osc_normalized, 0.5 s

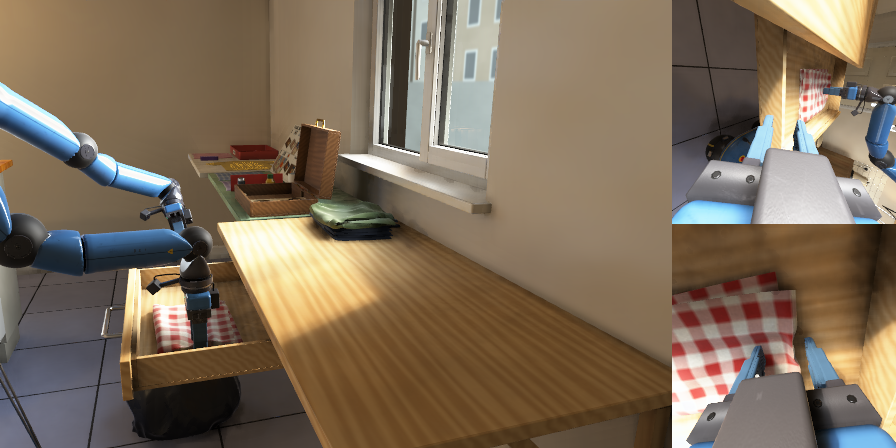R 576 -105 720, 0 0 -100, -1 -100 0, 58. L 582 368 807, 12 -79 -60, -17 -61 77, 31. Base. Camera 486 -1208 1264, 33 91 -25, 94 -34 2

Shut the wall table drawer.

[0.001, 0.002, -0.038, 0.005, -0.001, -0.001, -0.12, 0.000, 0.000, 0.000, 0.000, 0.000, 0.000, 0.34, 0.000, 0.000, 0.000]
